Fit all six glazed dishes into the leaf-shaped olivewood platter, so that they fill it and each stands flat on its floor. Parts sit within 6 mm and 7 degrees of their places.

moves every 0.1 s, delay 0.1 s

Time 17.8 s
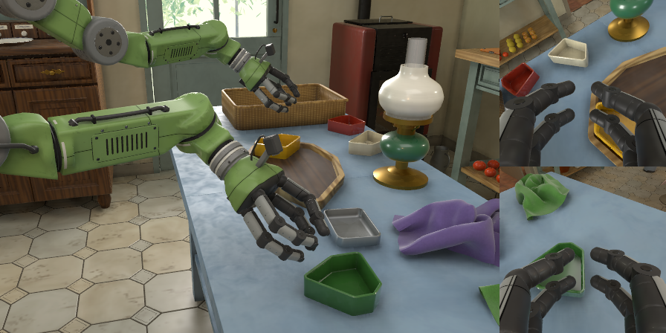C523 R519589389568554451442500419017t518484647i518517647m482517647r482483647e414545376 L525579546578562491470525408017t518516647i518483647m482483647r482516647e419533499

R518513484
R520517483
R517519486
R511519490
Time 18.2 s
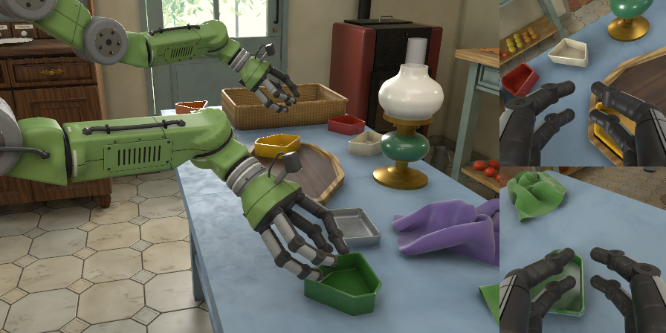C523 R527595383568554451442500419017t518484647i518517647m482517647r482483647e417545377 L525579546578562491470525408017t518516647i518483647m482483647r482516647e419533499

R506517493 L499499499
R502514497
R500510499
R499506499
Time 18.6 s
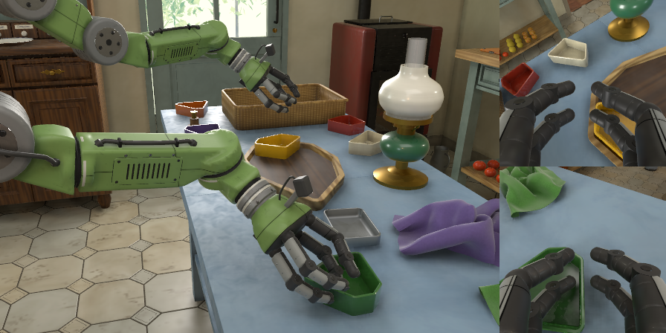C523 R529602381568554451442500419017t518484647i518517647m482517647r482483647e420546378 L525579546578562491470525408017t518516647i518483647m482483647r482516647e419534499

hold
hold
hold
Rt500505500i500495500m500495500r500505500 L499488499
L499475499
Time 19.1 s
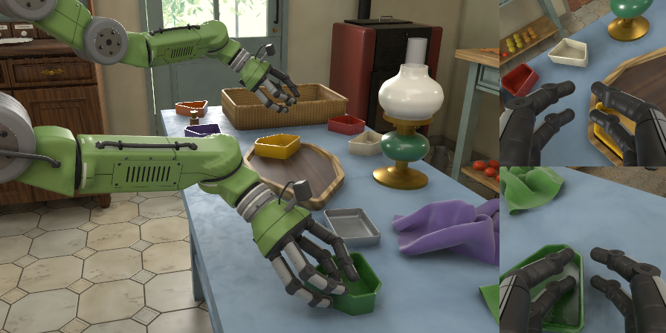C523 R529603381568554451442500419017t518484647i518517647m482517647r482483647e421546378 L525579546578562491470525408017t518516647i518483647m482483647r482516647e419533499

Rt500505500i500495500m500495500r500505500 L499459499e501497501
Rt500505500i500495500m500495500r500505500 L499447499e503493503
Rt500505500i500495500m500495500r500505500 L500440499e506489505
Rt500505500i500495500m500495500r500501500 L500438499
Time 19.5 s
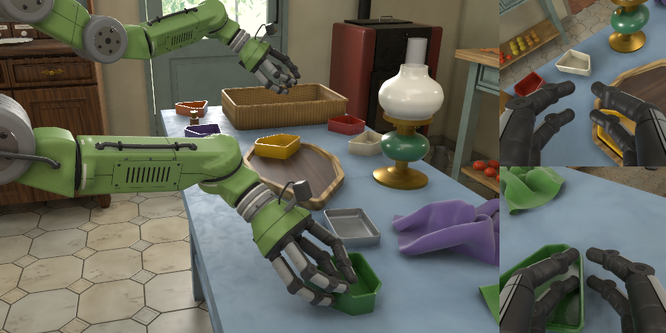C523 R529603381568554451442500419005t518490647i518511647m482511647r482489647e420547378 L525563546578562492470525408017t518516647i518483647m482483647r482516647e419532499

Rt500504500i500495500m500495500 L499439499
R499498499t500503498i500495497m500494497r500507497 L499441499
R500494499t500512493i500482490m500482490r500520490 L499454499
R500488500t500521486i500470479m500469479r500534479 L500468498
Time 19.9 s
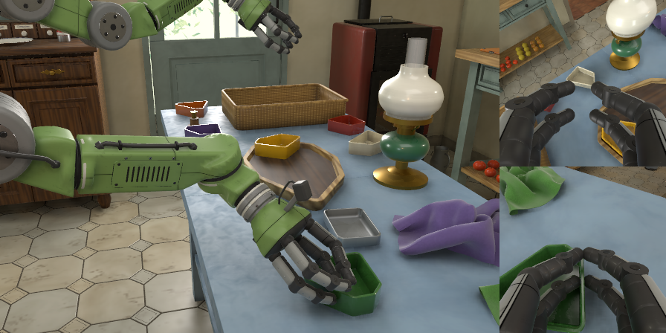C523 R529603381568554451442500419000t518494647i518507647m482507647r482490647e420546378 L525538546578562492471525408017t518516647i518483647m482483647r482516647e422525502

R499480501t500527482i500463472m500463472r500540471 L500484499
R498474504501499500500t500526483i500464473r500539472 L499494499
R497470515501495499500t500525483
R494470528501492499500m500464474
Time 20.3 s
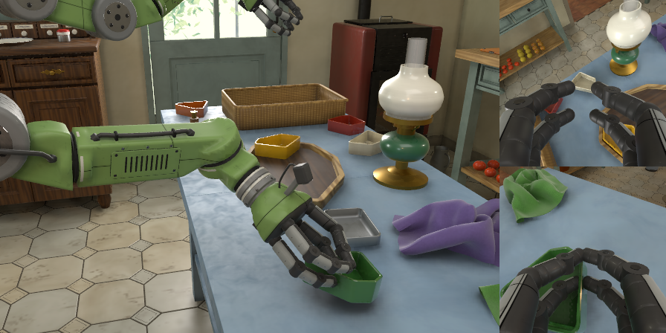C523 R529596382568555452442500418000t518496645i518505645m482505645r482492646e419545377 L525530546578562492470525408017t518516647i518483647m482483647r482516647e423522503

R492471542502488499500
R491473551503485499500
R490475555504484498500r500539472
R490476556504484498500
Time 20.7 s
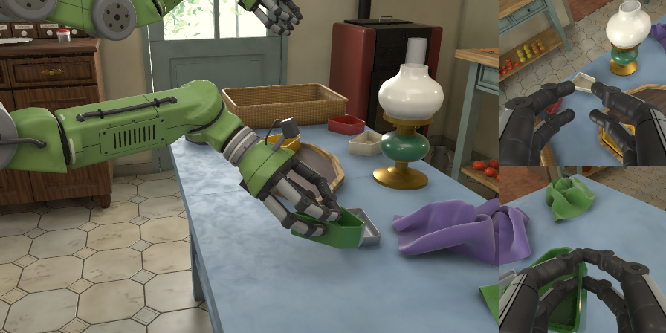C523 R526583399576555465457503410000t518496645i518505645m482505645r482492646e415544377 L525530546578562491470525408017t518516647i518483647m482483647r482516647e423522503

R490477556503483499500
R490477556504483499500
R490477556504483499500
R490477557504483499500
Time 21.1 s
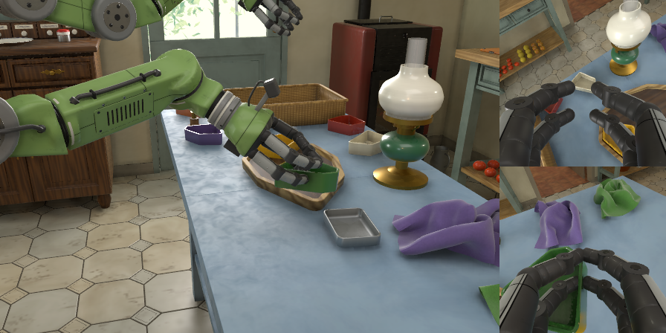C523 R522574424583555487479508402000t518496645i518505645m482505645r482492646e414542378 L525530546578562491470525408017t518516647i518483647m482483647r482516647e423522503

R490478557504482500500
R490479557504482500500
R490479557504483500500
R490479558505483500500
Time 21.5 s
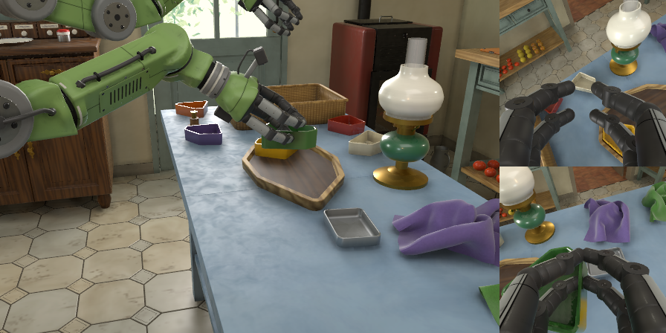C523 R518565449583554510504512401000t518496645i518505645m482505645r482492646e417541383 L525530546578562491470525408017t518516647i518483647m482483647r482516647e423522503

R490479558505482501500
R490480557504482501500
R490482556504482501500
R491485554504483501500
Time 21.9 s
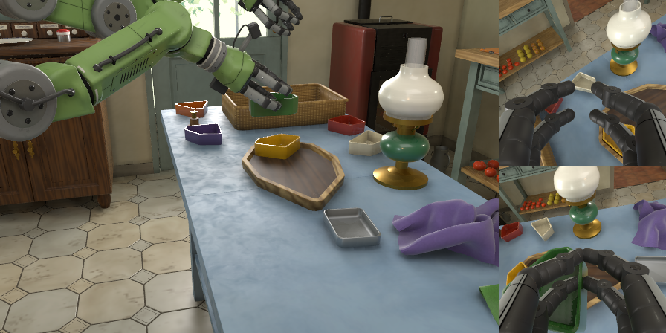C523 R514557475578554533528517406000t518496645i518505645m482505645r482492646e421538392 L525530546578562492470525408017t518516647i518483647m482483647r482516647e423522503

R493489542504487501500
R495493528503491501500
R497496514 L499498498
R498498504501498500500
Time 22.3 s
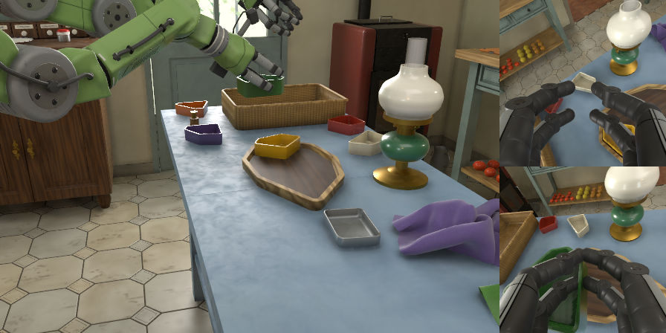C523 R510552494569553549545521413000t518496645i518505645m482505645r482492646e425534399 L525530546578562491470525408017t518516647i518483647m482483647r482516647e423522503

hold
R499499498
hold
hold
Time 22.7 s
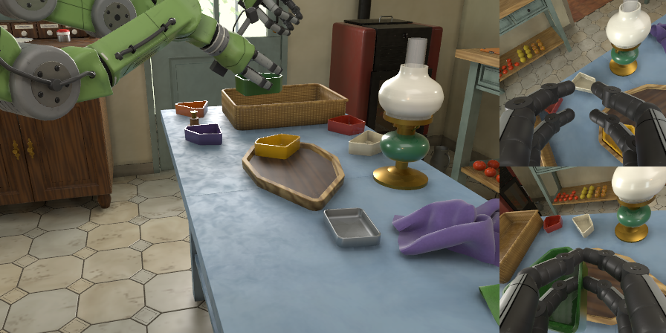C523 R510552495568553550546522414000t518496645i518505645m482505645r482492646e426534400 L525529546578562491470525408017t518516647i518483647m482483647r482516647e423522503

R499500499 L499500499
R499504499e501503500 L499505499e501506501
R499511498e501511500 L499512498e501513501
R499518498e501518500 L499518498e501519500
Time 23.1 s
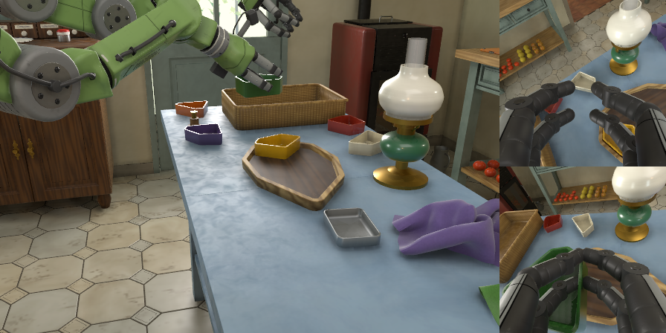C523 R510554495568553550547522414000t518496645i518505645m482505645r482492646e426535400 L525532546578562491470525408017t518516647i518483647m482483647r482516647e423523503

R500523499e501521500 L499522499e500521500
R500523499e501521500 L499523499e500522500
R499522499e501521500 L499522499e500521500
R498520499e501521500 L499520498e501520500
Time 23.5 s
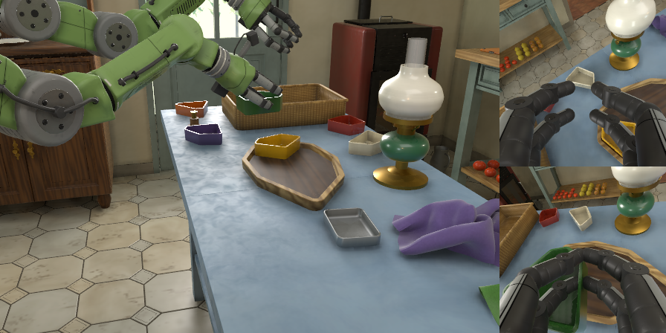C523 R510564495568553550546522414000t518496645i518505645m482505645r482492646e426543400 L525542546578562491470525408017t518516647i518483647m482483647r482516647e423532503

R499519499e501520500 L499519498e501520501
R499518498e501520501 L499519498e501520501
R499519498e501520500 L499519499e501520501
R499518499e501520501 L499518499e501520501
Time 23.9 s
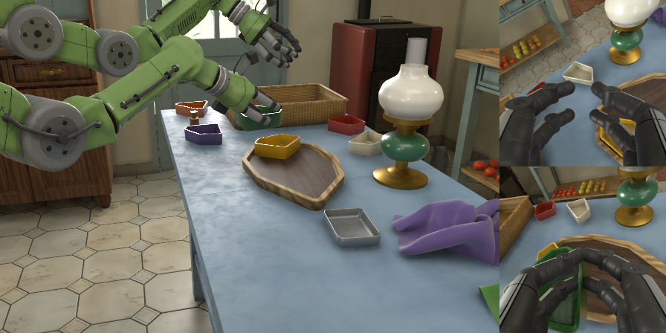C523 R510573495568553550546522414000t518496645i518505645m482505645r482492646e426552400 L525551546578562491470525408017t518516647i518483647m482483647r482516647e423540503

R499518499e501520501 L499518499e501520501
R499518499e501520501 L499518499e501520501
R499519499e501520501 L499519499e501520501
R499516499e501520501 L499516498e501519501
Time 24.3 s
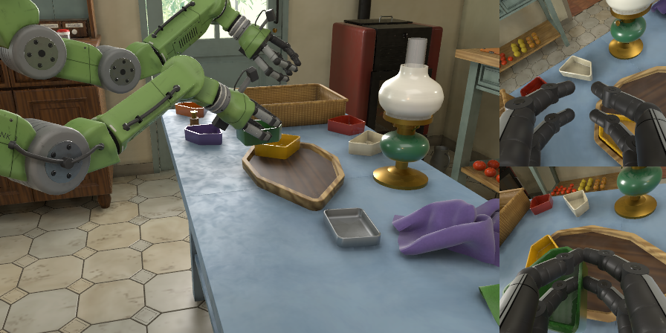C523 R510582495568553550547522414000t518496645i518505645m482505645r482492646e426561400 L525559546578562491470525408017t518516647i518483647m482483647r482516647e423549503

R499510499e501516501 L499511498e502515501
R499503499
hold
R499499498
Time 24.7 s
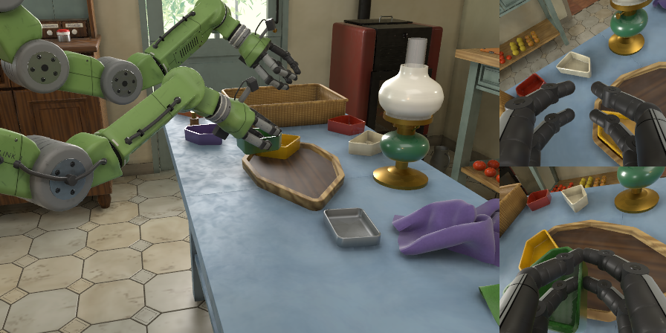C523 R510585495568553550547522414000t518496645i518505645m482505645r482492646e426567400 L525563546578562491470525408017t518516647i518483647m482483647r482516647e423556503

hold
hold
hold
hold
R508504506503499501500
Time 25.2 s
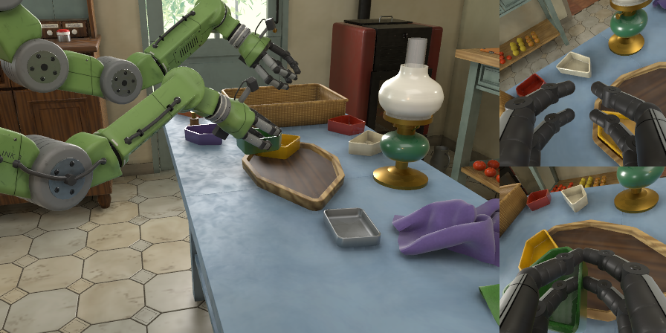C523 R510586495568553550547522414000t518496645i518505645m482505645r482492646e426567400 L525563546578562491470525408017t518516647i518483647m482483647r482516647e423555503

R517508513504498501500
R518508513503499501500
R514506509
R507506505
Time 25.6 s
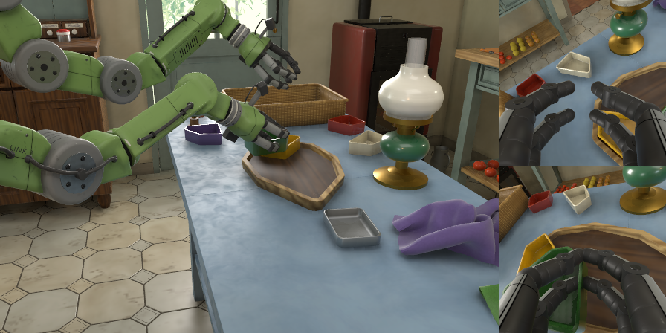C523 R516589500567552553547525416000t518496645i518505645m482505645r482492646e430566403 L525563546578562492470525408017t518516647i518483647m482483647r482516647e423555503

R502508501
R500509499
R500511499
R500512499
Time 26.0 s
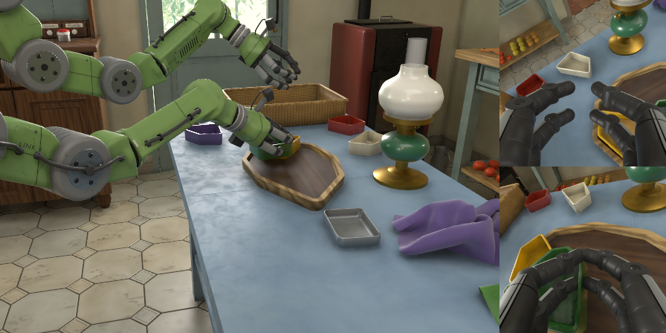C523 R518592501567552553547525416000t518496645i518505645m482505645r482492646e431566405 L525563546578562491470525408017t518516647i518483647m482483647r482516647e423555503

R499513499
R497512500
R496509501
R496507500
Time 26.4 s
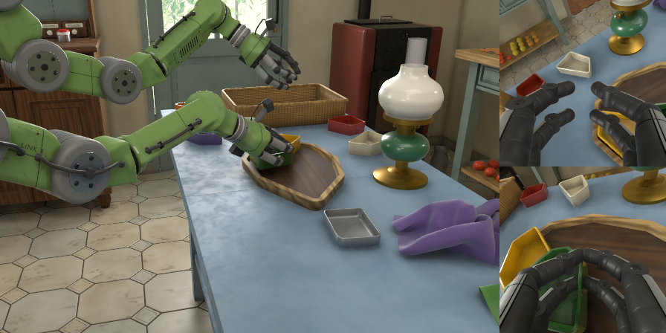C523 R518598502567552553547525416000t518496645i518505645m482505645r482492646e431567405 L525563546578562491470525408017t518516647i518483647m482483647r482516647e423555503

R497504500
R498501499
hold
R499500499
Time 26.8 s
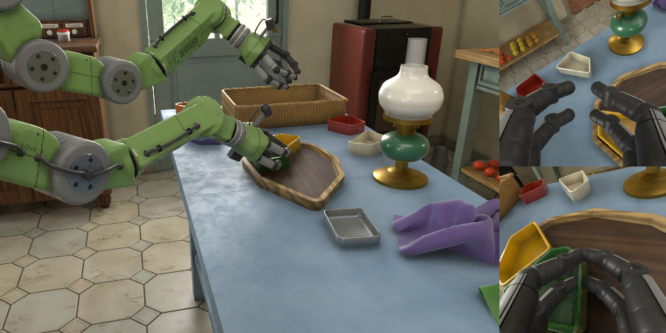C523 R517600502567552553547525416000t518496645i518505645m482505645r482492646e431568405 L525563546578562491470525408017t518516647i518483647m482483647r482516647e423555503

hold
R499499499
R499494499
R499488499
R499482499
R499480499
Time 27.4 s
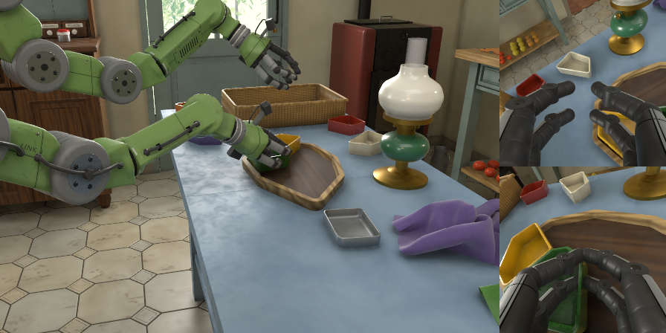C523 R517598502567552553547525416000t518496645i518505645m482505645r482492646e431567405 L525563546578562491470525408017t518516647i518483647m482483647r482516647e423555503

R499481499
R500482499
R500487499
R499491499
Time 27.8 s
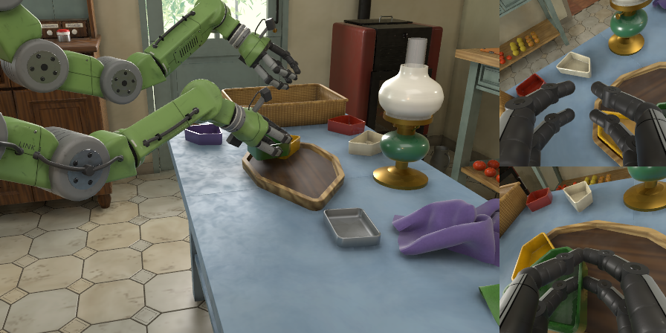C523 R517591502567552553548525416000t518496645i518505645m482505645r482492646e431566405 L525563546578562491470525408017t518516647i518483647m482483647r482516647e423555503

R499495499
hold
hold
hold
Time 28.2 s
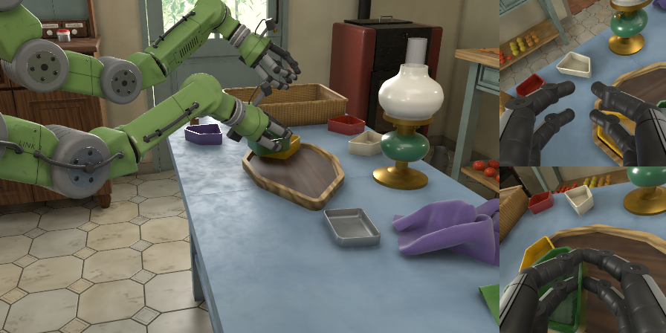C523 R517589502567552553547525416000t518496645i518505645m482505645r482492646e431565406 L525563546578562491470525408017t518516647i518483647m482483647r482516647e423555503

hold
R501497497
R502496496501501501500
R502499496
R500503498
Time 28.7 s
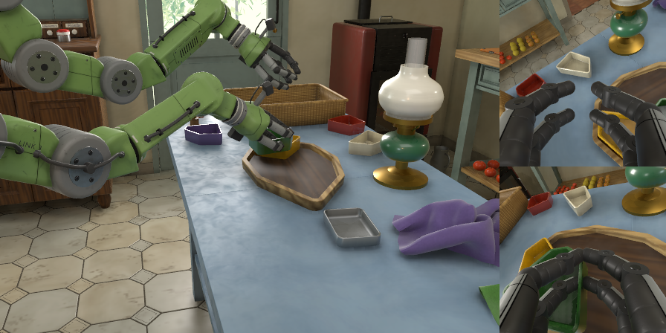C523 R518588502567552553547526415000t518496645i518505645m482505645r482492646e431565405 L525563546578562491470525408017t518516647i518483647m482483647r482516647e423555503

R499506499
R499507499
R499509499
R499511499
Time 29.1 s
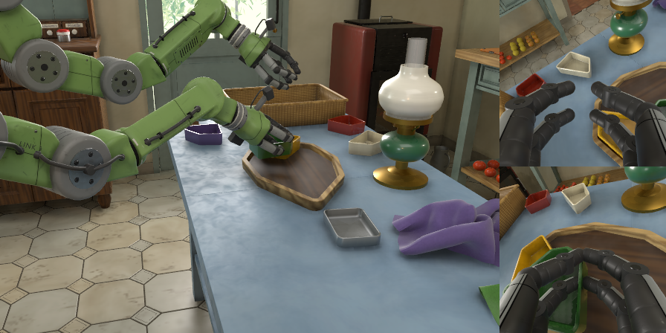C523 R518592502567552553547526415000t518496645i518505645m482505645r482492646e431566405 L525563546578562491470525408017t518516647i518483647m482483647r482516647e423555503

R499512499
R499513498
R498512499
R496510501
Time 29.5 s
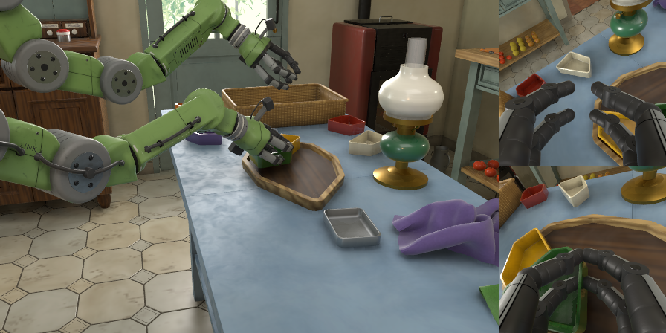C523 R518597501567552553546526415000t518496645i518505645m482505645r482492646e431567405 L525563546578562491470525408017t518516647i518483647m482483647r482516647e423555503

R496507501
R497504500
hold
hold
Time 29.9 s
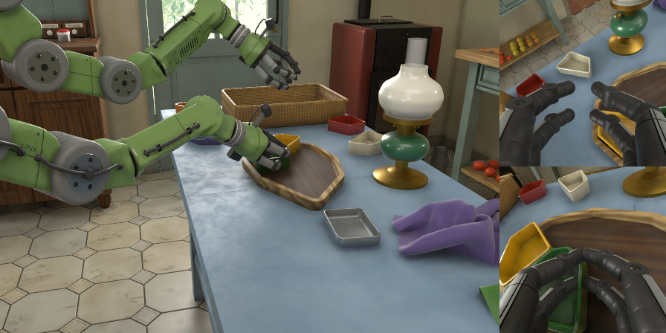C523 R517600502567552553547526415000t518496645i518505645m482505645r482492646e431568405 L525563546578562491470525408017t518516647i518483647m482483647r482516647e423555503

Rt500524484i500464475r500539473
R499500499t500517489i500474483m500474483r500530481
Rt500501498i500494496m500494496r500510495
Rt500489501i500509501m500509501r500494500
Rt500489502i500511502m500511502r500492501
Rt500491502m500512502r500491501
Rm500507501
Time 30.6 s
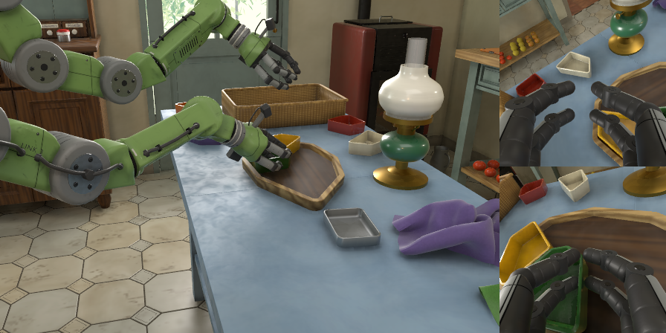C523 R517601502567552553546526415007t518488646i518511645m482511645r482488646e431568405 L525563546578562491470525408017t518516647i518483647m482483647r482516647e423555503

Rm500502500r500498500
R499498499m500499500
R499494499r500501500
R499488499
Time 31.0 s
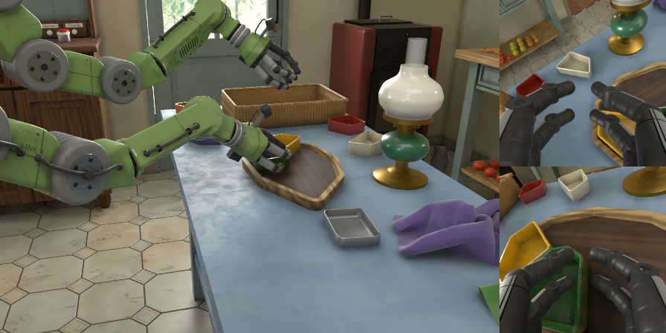C523 R517601502567552553546526415016t518484647i518516647m482518646r482482647e431568405 L525563546578562491470525408017t518516647i518483647m482483647r482516647e423555503

R500480499r500501500
R500472499
R499465498
R499461499
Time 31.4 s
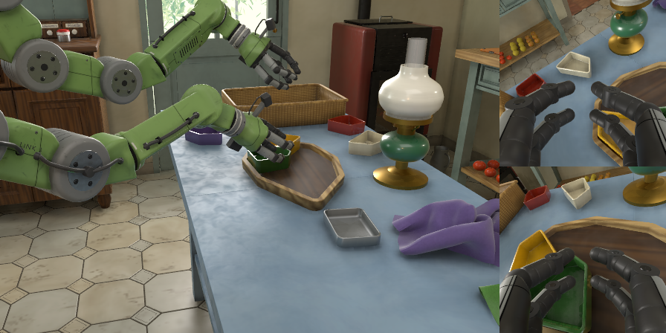C523 R517593502567552553547526416016t518484647i518516647m482517647r482483647e431566405 L525563546578562491470525408017t518516647i518483647m482483647r482516647e423555503

R499466499
R500476499
R500488499
hold
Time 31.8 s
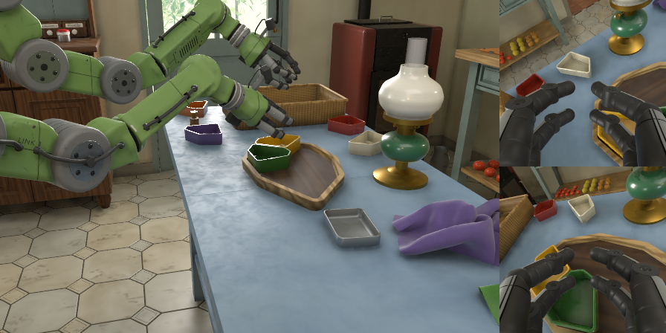C523 R517580502567552553547527416017t518484647i518516647m482517647r482483647e431563406 L525563546578562491470525408017t518516647i518483647m482483647r482516647e423555503

hold
hold
B501502503
B503507512
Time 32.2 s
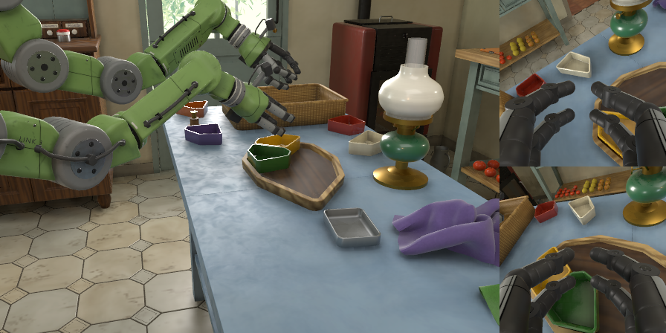C523 R517579502567552553546526415017t518484647i518516647m482517647r482483647e432562407 L525563546578562491470525408017t518516647i518483647m482483647r482516647e423555503

B507514526
B511522540
B513529552
R499501503 B515534561
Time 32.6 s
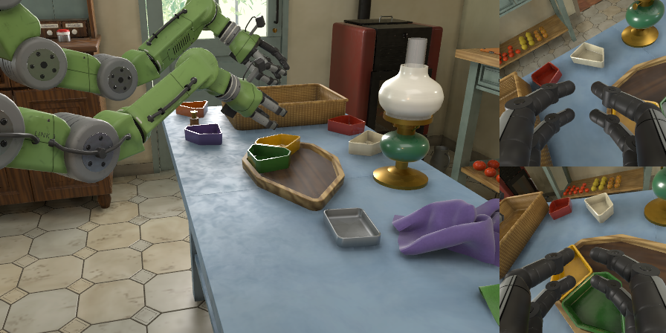C523 R511578517563552558552527419017t518484647i518516647m482517647r482483647e433562417 L517563561578562497477525406017t518516647i518483647m482483647r482516647e418555513

B517538569
B518541574
B518542575
B518542575
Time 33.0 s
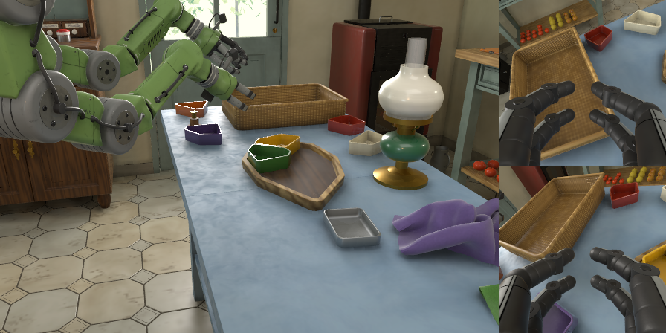C523 R491579560550552569567527431017t518484647i518516647m482517647r482483647e434562445 L487563604577562513496525403017t518516647i518483647m482483647r482516647e400555536

B517540572
B516536566
B514531557
B512526547
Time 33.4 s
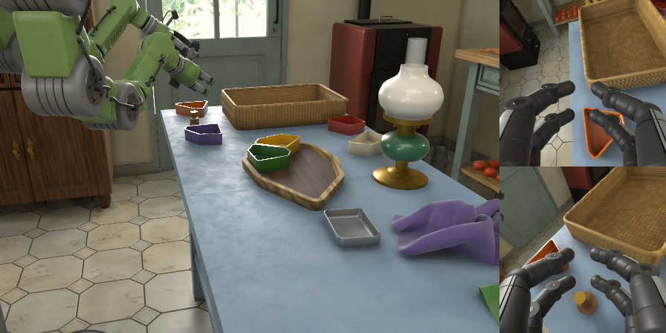C523 R459579600535552578580526447017t518484647i518516647m482517647r482483647e428562475 L446564642573562529517525404017t518516647i518483647m482483647r482516647e376555557

B509519534
B505511520
B503504510
B505503510
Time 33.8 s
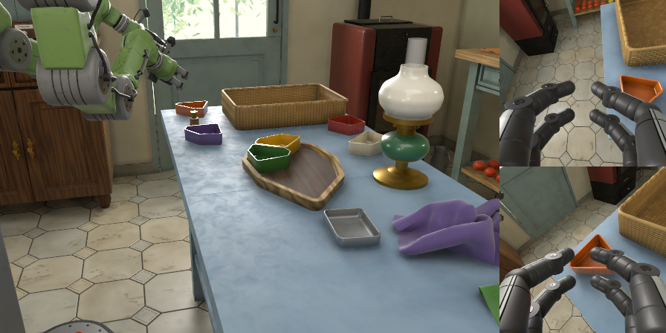C523 R440579617526552581586526456017t518484647i518516647m482517647r482483647e423563490 L422564658570562536527525407017t518516647i518483647m482483647r482516647e362556565

B511506520
B518510534
B525514547
B531518558
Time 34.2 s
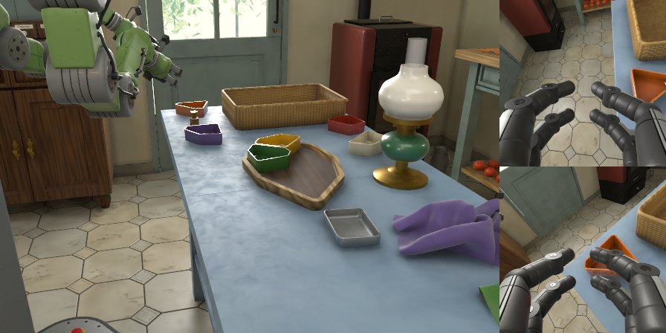C523 R432578624521552583588527461017t518484647i518516647m482517647r482483647e422562498 L412562664567562541532526409017t518516647i518483647m482483647r482516647e357555570

B535521566
B538523572
B539524574
B539524575
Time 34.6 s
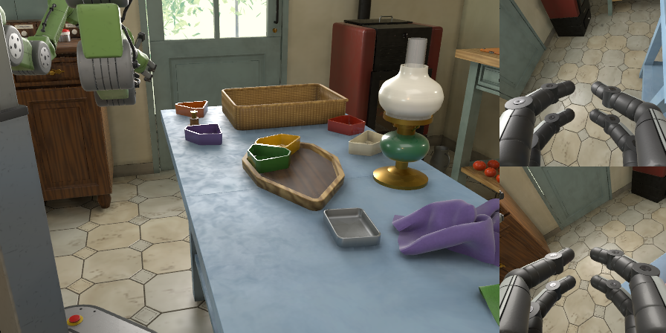C523 R403579651505552585594527479017t518484647i518516647m482517647r482483647e418562524 L376564686558562553549525416017t518516647i518483647m482483647r482516647e340555582

B538523574
B535521570
B532520563
B528517553
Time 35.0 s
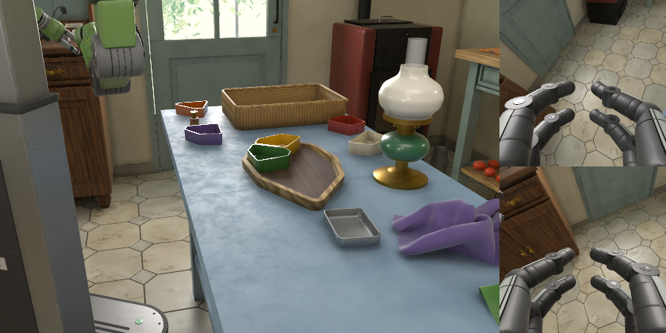C523 R364579672486552584596526500017t518484647i518516647m482517647r482483647e407562551 L330564700545562564566525429017t518516647i518483647m482483647r482516647e318555591

B523513542
B515508529
B508504516
hold
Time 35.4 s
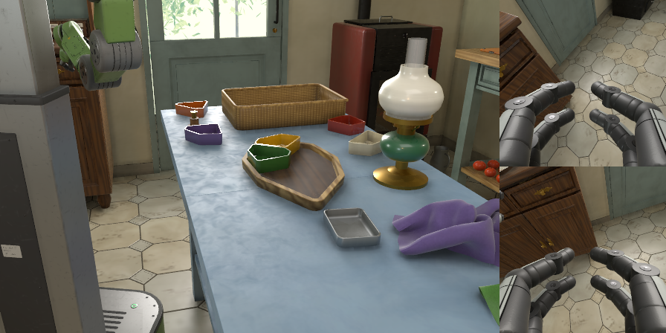C523 R339579681475552582596526512017t518484647i518516647m482517647r482483647e397563566 L301564704537562569575525438017t518516647i518483647m482483647r482516647e304556593

hold
hold
hold
hold
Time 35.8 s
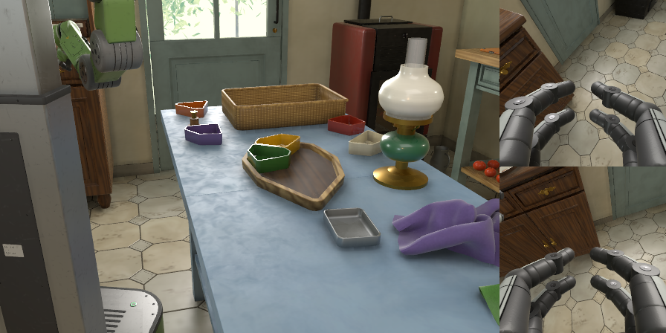C523 R338578680474552582596527513017t518484647i518516647m482517647r482483647e397563567 L300563703536562570575525439017t518516647i518483647m482483647r482516647e303555594

hold
hold
hold
R511497494497503500500
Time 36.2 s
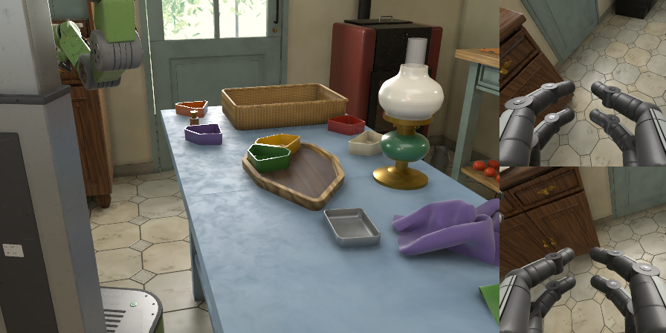C523 R338579681474552581596526513017t518484647i518516647m482517647r482483647e396562567 L300563704536562570575525439017t518516647i518483647m482483647r482516647e303555594

R523496491493507500500
R538496486489513500500
R551497481486518500500
R558499478485522500500
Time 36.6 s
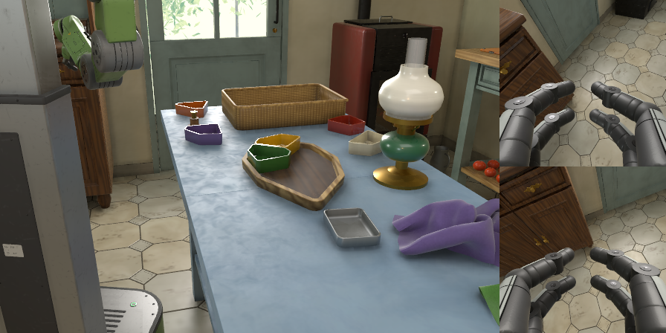C523 R347578677482559579596527501017t518484647i518516647m482517647r482483647e399562565 L300563704536562570575525439017t518516647i518483647m482483647r482516647e303555594

R560501477485523499500
R561502477486524497500
R560504477488525496500
R560505477490526495500
